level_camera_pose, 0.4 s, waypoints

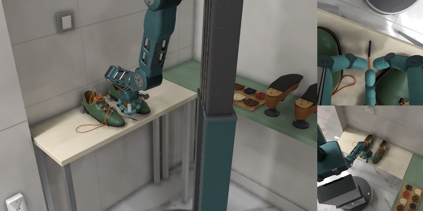R -144 912 1522, 0 100 0, -83 0 -56, 13, tips 0 -14 136, 13 7 136, -13 8 136. Base. Camera 934, -1 49 87, 100 1 0
R464728631500600500417500444013t500500500i500500500m500500500 B500500500

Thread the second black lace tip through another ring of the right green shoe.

R464730631500600500415500447013
